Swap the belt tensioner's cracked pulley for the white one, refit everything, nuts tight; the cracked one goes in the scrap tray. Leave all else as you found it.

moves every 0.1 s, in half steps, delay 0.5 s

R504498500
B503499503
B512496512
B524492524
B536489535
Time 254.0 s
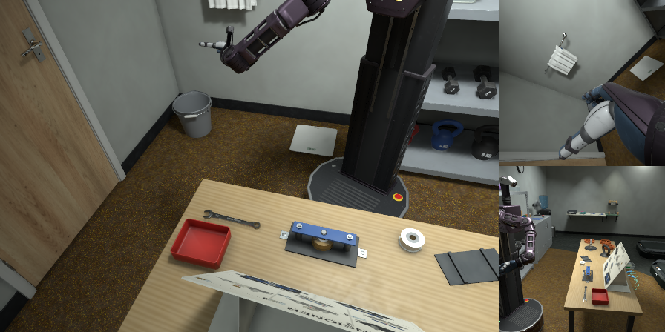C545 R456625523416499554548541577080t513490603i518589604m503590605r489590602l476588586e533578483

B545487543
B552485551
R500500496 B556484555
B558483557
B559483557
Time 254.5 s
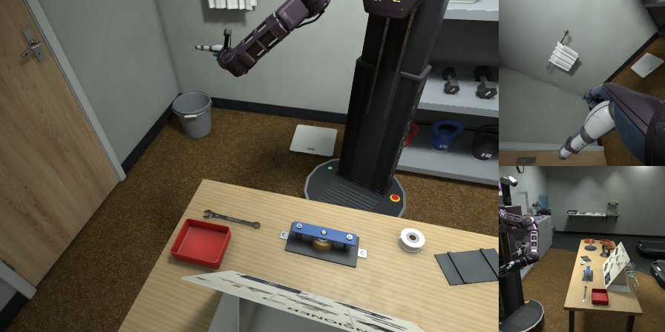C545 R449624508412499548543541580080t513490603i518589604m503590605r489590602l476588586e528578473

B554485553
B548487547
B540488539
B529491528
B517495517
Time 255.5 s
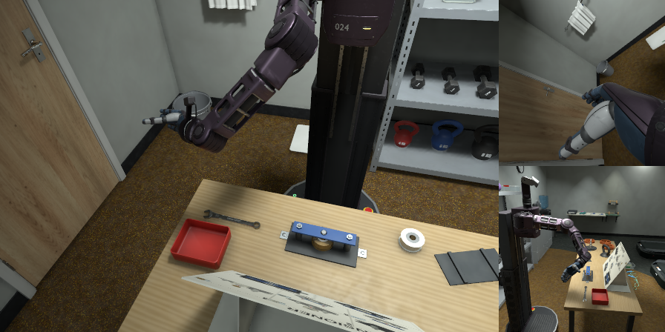C545 R427625421401499517515541590080t513490603i518589604m503590605r489590602l476588586e514577415

hold
hold
hold
hold
R501496503502500501500
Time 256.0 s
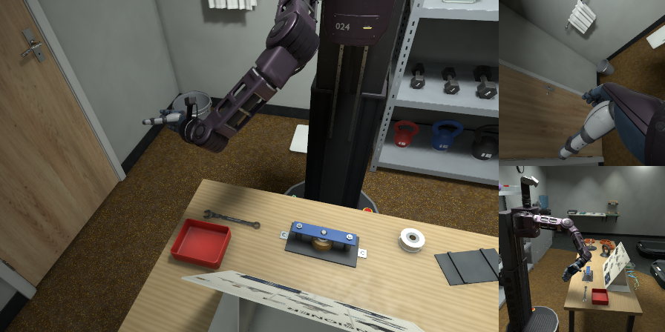C545 R428625422401499516515541590080t513490603i518589604m503590605r489590602l476588586e514578415

R494492506505498503500
R488486512511498505500
R485480517516498508500
R480472521520496510500
R476464523526494511500
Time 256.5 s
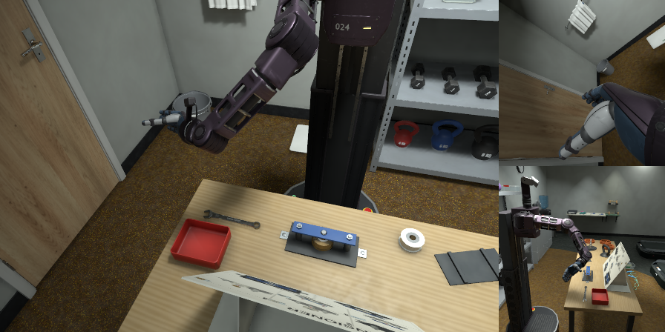C545 R427624422401499516515541590080t513490603i518589604m503590605r489590602l476588586e514578415

R474456524534494514500
R474448524537494516500e501534505
R473440521543494517500e500538507
R474432515549494520500e501540510
R478426510553496521500e500542512
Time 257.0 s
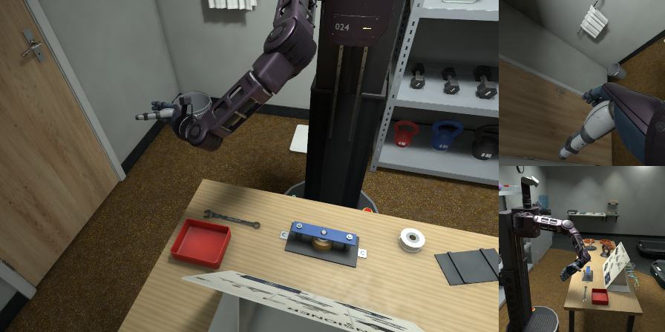C545 R422618426401490512509526596080t513490603i518589604m503590605r489590602l476588586e513581416

R485418502558496524500
R494414491563496527500
R504410479568498527500e500552519
R514410466571500529500e503556523
R528412451575502534500e503558525
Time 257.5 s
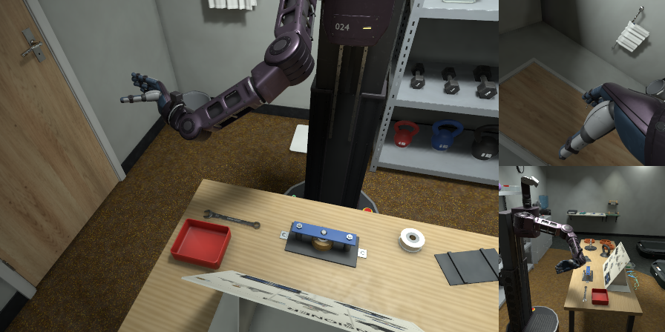C545 R414602430404473499503486599080t513490603i518589604m503590605r489590602l476588586e513590418

R544418436575504539500e504558528
R560428422575506541500e506558532
R576440410575506546500e507558535
R591446405566502550500e505554534
R604442407545492549500e500544531
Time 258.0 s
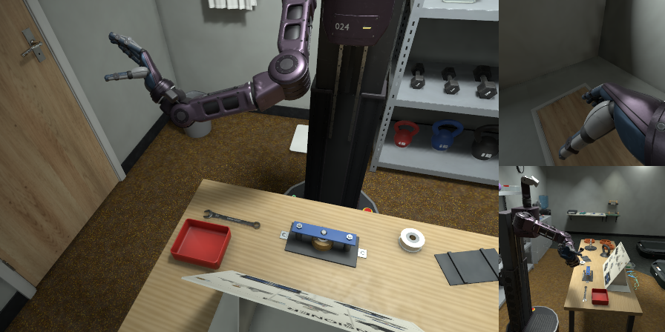C545 R416578422413458476513432572080t513490603i518589604m503590605r489590602l476588586e514603423

R613426415520472545500e491528523
R621414424499452537500e482514515
R634410430490436531500e476506509
R646420437489428529500e475502506
R658436444495426527500e476500504
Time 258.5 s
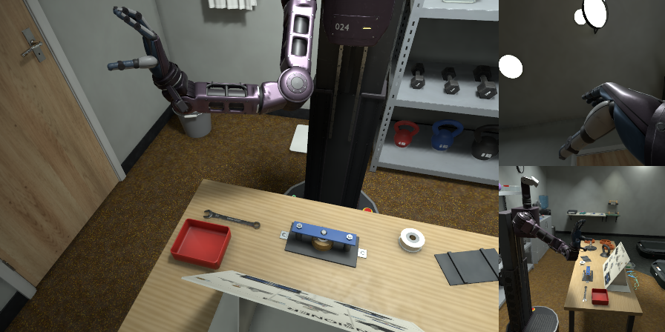C545 R436561397431448450546415524080t513490603i518589604m503590605r489590602l476588586e517616430

R667442457499440537500e470496503
R677426482490478562500e452482499
R684408517468528595500e425460492
R684414547438566617500e409442491
R677446564411576622500e404432495
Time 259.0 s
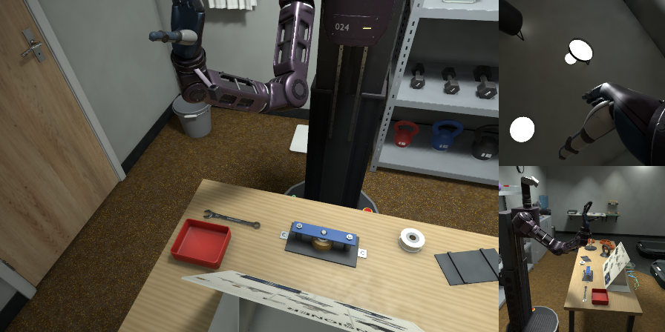C545 R472541378482432429547430554080t513490603i518589604m503590605r489590602l476588586e512618433

R666486566395568621500e405426503
R648528560389556620500e408422509
R629564546390540618500e413416515
R599584511410528609500e428412514
R564582457448524588500e448408508
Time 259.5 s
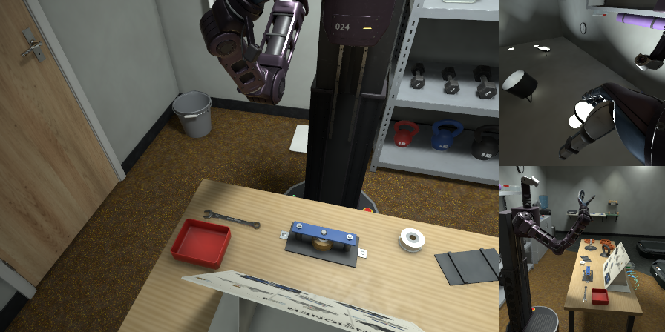C545 R521521383530418452591510541080t513490603i518589604m503590605r489590602l476588586e495608432

R531568407487532563500e471408498
R504556378507544546500e485406493
R476550370510550541500e491404495
R453542382504552540500
R445530410493546545500e492408509
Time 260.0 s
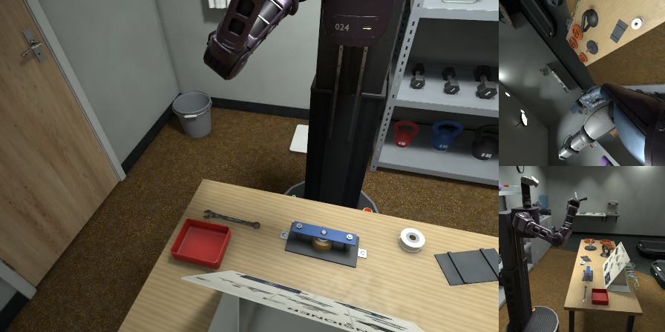C545 R552538389589457489538587468080t513490603i518589604m503590605r489590602l476588586e476587434

R462514458487530555500e490394520
R485504505482512564500e496386526
R504504540483498569500e501398529
R503508553486492569500e502406534
R491514553490492566500e505414538
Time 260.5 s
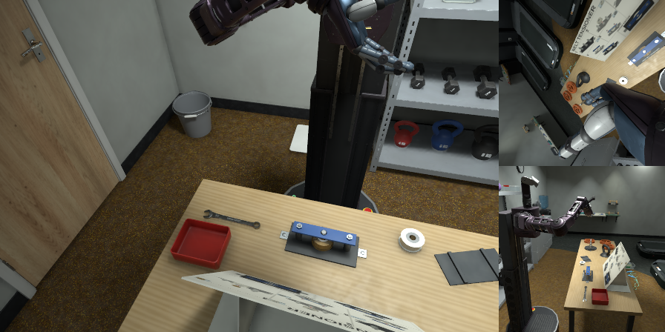C545 R545553357588493452489593465080t513490603i518589604m503590605r489590602l476588586e473565434

R479518550492494563500e505422541
R470516545495496558500e507430542
R462514543496498552500e508438545
R459512540499500548500e507444546
R457510539499500544500e508450545
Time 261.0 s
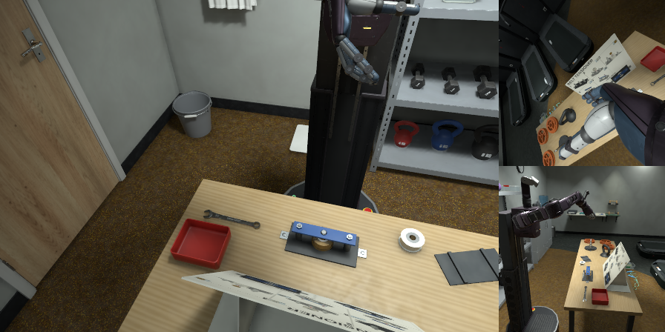C545 R542557365578536450440565453080t513490603i518589604m503590605r489590602l476588586e473540442

R456508537499502539500e507456542
R456506534501504536500e505462541
R460504532503504530500e506468536
R462502528502504524500e504474535
R467500524501504522500e505478531
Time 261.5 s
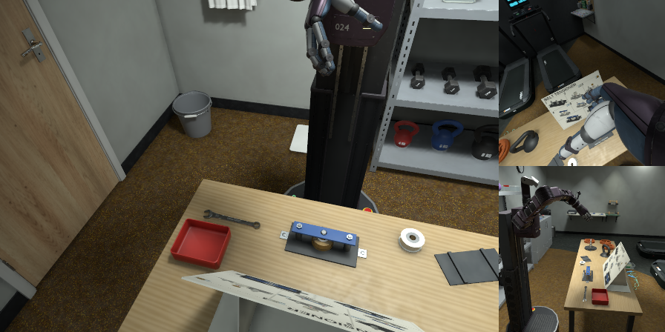C545 R530562376555566449419530450080t513490603i518589604m503590605r489590602l476588586e475524454

R472500523502504520500e505482526
R479500520502504515500e504486521
R484500514501502510500e502490515
R489500510500502507500e502492513
R496500507
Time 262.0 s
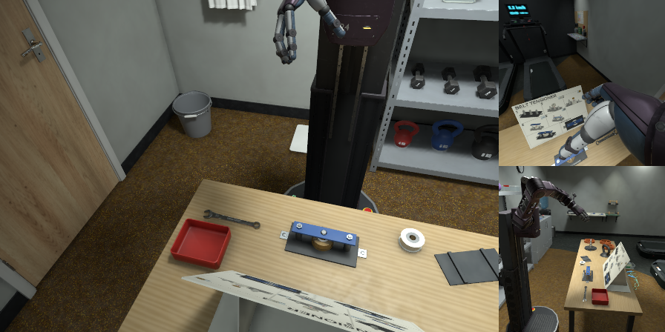C545 R518564384534578448412508453080t513490603i518589604m503590605r489590602l476588586e476516463

R501500503501500503500
hold
hold
hold
hold
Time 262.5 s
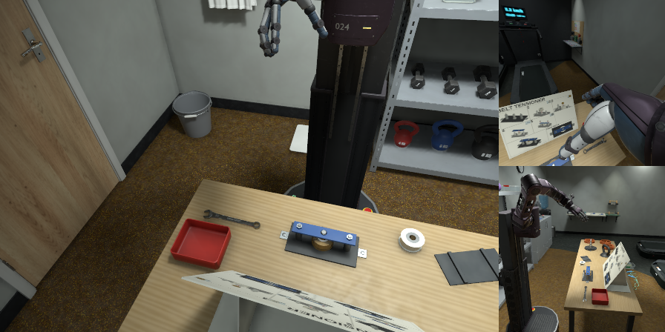C545 R513564388526582448411500455080t513490603i518589604m503590605r489590602l476588586e477513467

R505498499
R507498500
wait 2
R502500501
hold
R502504501
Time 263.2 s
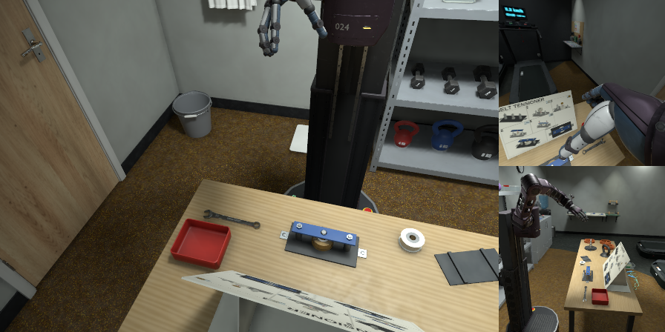C545 R514564388526582449411500455080t513490603i518589604m503590605r489590602l476588586e477513467

R503510499e500510500
R503516499e502518501
R504524500e501526503
R504530500e499532502
R503538499e500540500
R502544501e498544499
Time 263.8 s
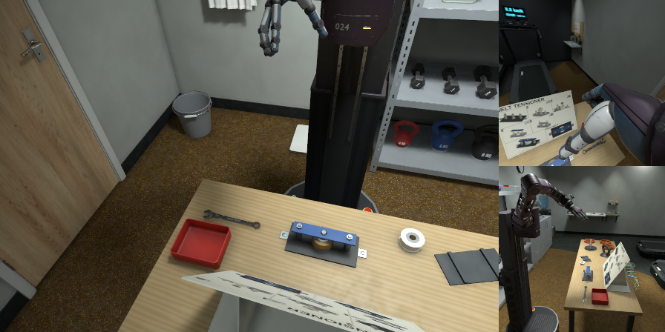C545 R514564388526582449411500455080t513490603i518589604m503590605r489590602l476588586e477514467

R502550501e497546498
R503552499e498546496
R503546499e501544498
R504544500e500544500
R503540502e499542502
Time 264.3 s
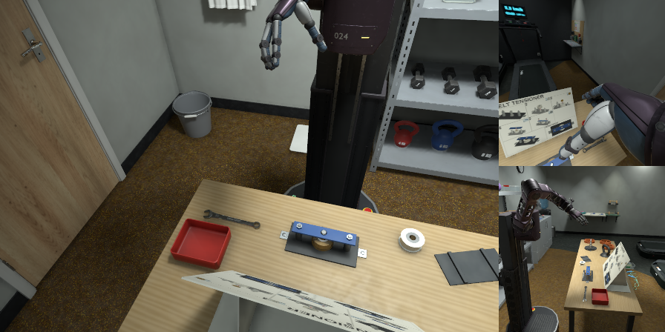C545 R514573388526582449411500455080t513490603i518589604m503590605r489590602l476588586e477523467

R503542502e500542500
R502542501e500542500
R503540499e500542500
R503538499e499542502
R503540499e500544500
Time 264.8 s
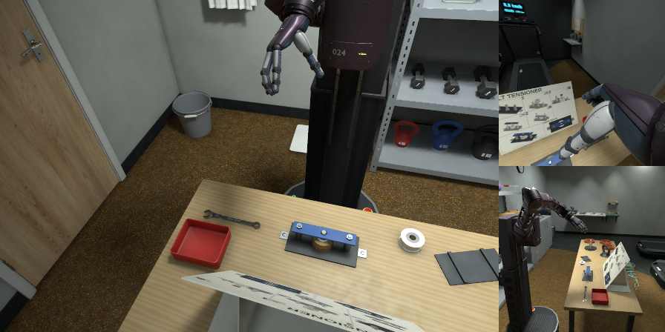C545 R514585388526582449411500455080t513490603i518589604m503590605r489590602l476588586e477535467

R502544501e498544499
R502540501e500540500
R502538501e500540500
R504538500e500540500
R504540500e500542500
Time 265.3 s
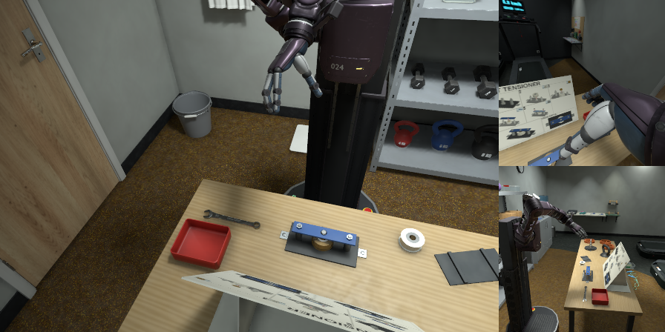C545 R514596388526582449411500455080t513490603i518589604m503590605r489590602l476588586e477546467

R503540499e500542500
R502540501e499542502
R502540501e499542502
R503542499e500542500
R503542499e500542500
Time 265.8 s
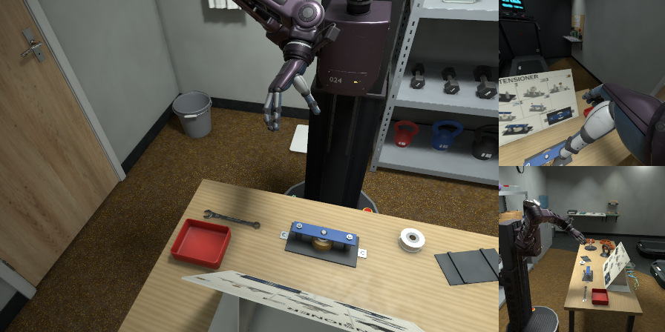C545 R514607388526582449411500455080t513490603i518589604m503590605r489590602l476588586e477556466

R503540499e500542500
R502542501e500542500
R502540501e499542502
R502542501e500542500
R503538499e500542500
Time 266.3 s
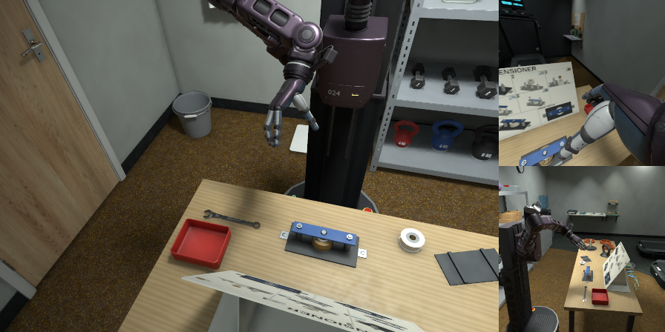C545 R514618388526582449411500455080t513490603i518589604m503590605r489590602l476588586e477567466

R504540500e500542500
R503540502e500542500
R502540501e500542500
R503540499e500542500
R503542499e500542500
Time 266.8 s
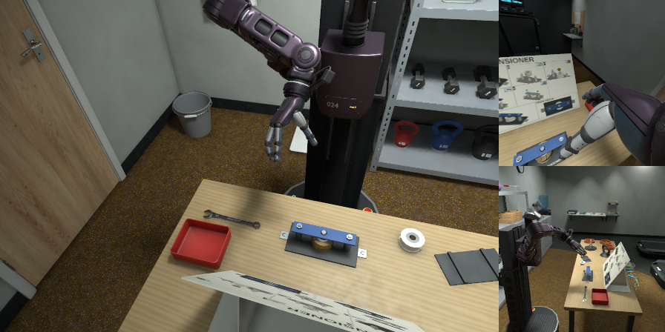C545 R514629388526582449411500455080t513490603i518589604m503590605r489590602l476588586e477578467

R502540501e500542500
R502540501e499540502
R502540501e500542500
R503540499e500542500
R503536499e501542503
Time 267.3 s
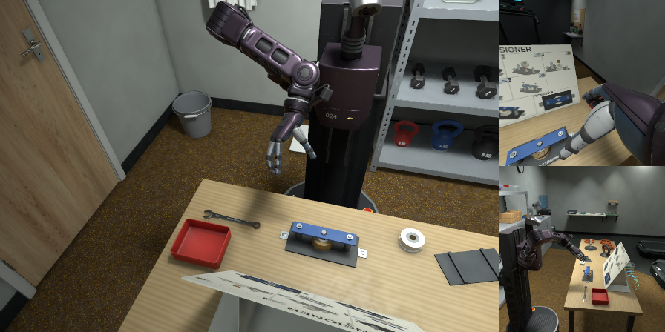C545 R514640388526582449411500455080t513490603i518589604m503590605r489590602l476588586e477589467

R503530499e501540505
R502522501e500530504
R502516501e499518502
Re500508500
hold
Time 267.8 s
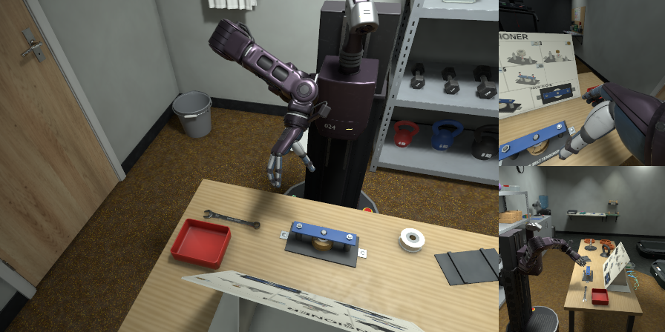C545 R514651388526582449411500455080t513490603i518589604m503590605r489590602l476588586e477600467

hold
hold
Rm500499500
Ri498500500m500487500r500493501l500499501
Ri497500500m500460488r500468497l501483506
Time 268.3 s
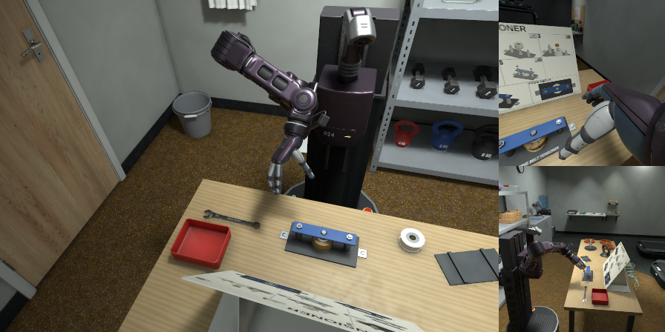C545 R514655388526582449411500455080t513490603i518589604m503590605r489590602l476588586e477605467

Ri496500500m501453471r501447476l505456499
Ri497500500m502464460r502454458l506447476
Rm502484469r502475460l504464460
Ri499500500r501495478
Rm500499495r500500491l500500485
Rr500500496l500501495
Rt500508501i500492500m500500499r500500497
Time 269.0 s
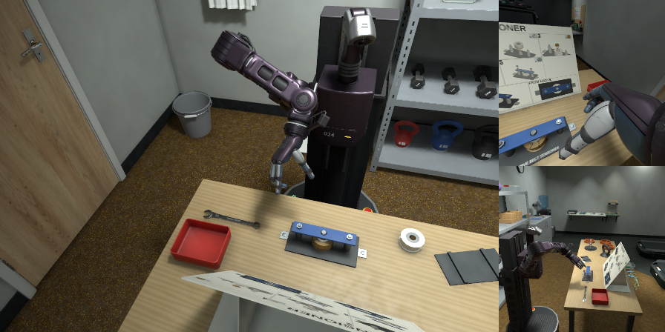C545 R514655388526582449411500455065t513490603i514589604m504545586r491546591l480557590e477605467

R502502501t500512497i500488497
Rt500511495i500488494
Rt500512488i500488487
Rt500511489i500490490
Rt501512492i501490494
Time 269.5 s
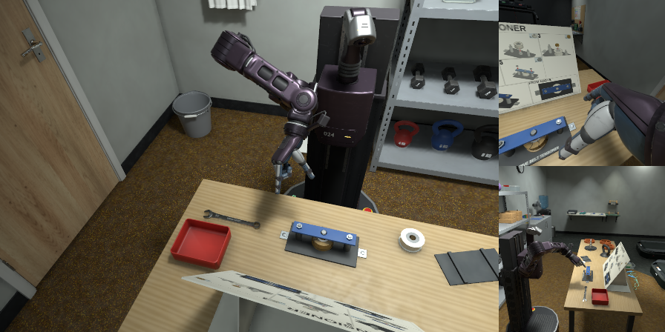C545 R514655388526582449411500455060t513490603i513589604m505537563r491533557l482533551e477605467

Rt501511496i501491498
Rt501507498i501495499
Ri500495500
Ri500497500
Ri500497500
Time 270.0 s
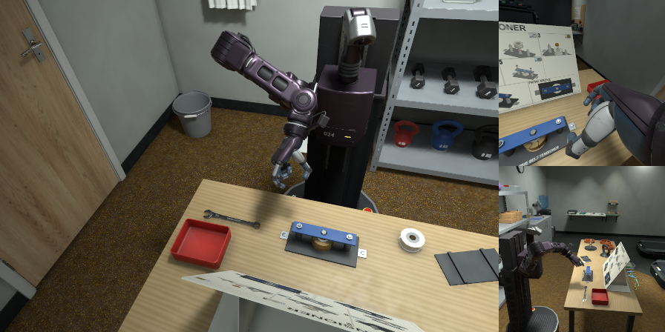C545 R514656388526582449411500455030t513510593i513568592m505537563r492533556l482533550e477605467

Rt500501501
R501504494502496504500t500501500i501497499
R502520482510482511500t499500500i500499500
R502534471518468520500t500502499i500497499
R501538463521458527500t500501500i500501500
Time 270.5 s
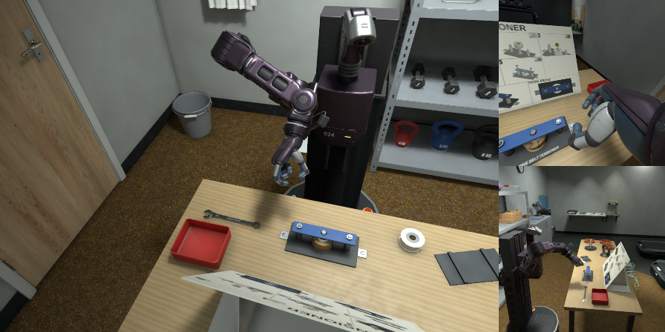C545 R514656388526582449411500455017t514518590i514559592m505537563r492533556l482533550e477605467

R503536464524454529500t501502500
R503536464526450530500t500501501i500502501
R504536467525450532500
R504536467525450532500e517514461
R505536468524454529500e521514459
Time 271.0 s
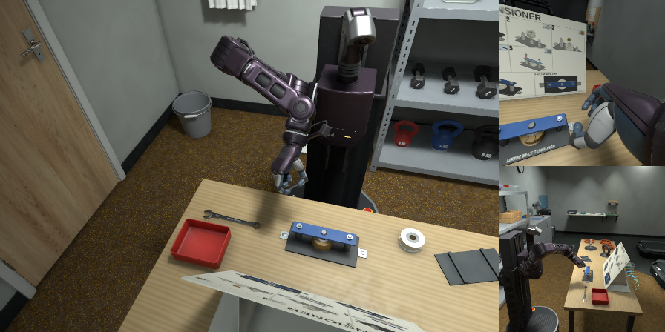C545 R514662383524590463422495438013t514520590i514556591m505537562r492533556l482533550e477608462

R504534470519462523500e517516461
R503528476511474516500
R503516488505488508500
R504504498501496503500
hold
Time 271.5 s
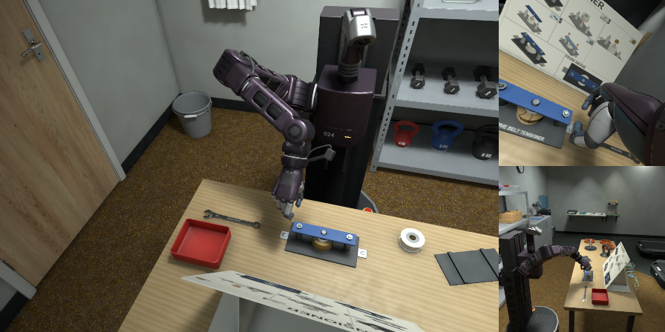C545 R513672375507600494458497409014t514521591i514558592m505537562r492533556l482533550e480612452

hold
hold
R502500501
R501504503
R501508505502500501500
